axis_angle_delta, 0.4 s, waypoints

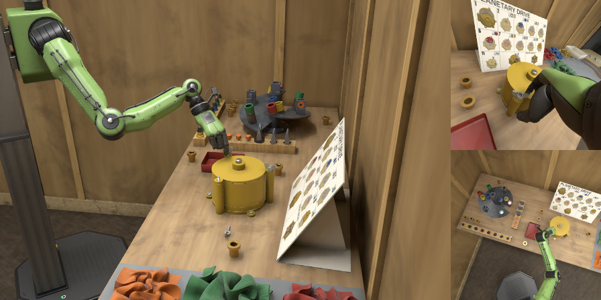R 515 -495 140, 21 0 -98, 1 -100 0, 25, tips 15 20 125, 16 76 125, 6 44 74, -10 40 66. Base. Camera -63 -1700 782, 40 81 -44, 89 -45 -2

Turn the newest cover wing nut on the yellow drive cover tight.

position: 1.6 2.7 0.0; rotation: 0.01 -0.01 1.00 8.0; gripper: 2.3; thumb: 0.0 0.0 0.0; index: -0.1 -0.4 0.0; middle: 0.0 0.0 0.0; ring: 0.0 0.0 0.0
base: 0.0 0.0 -0.1
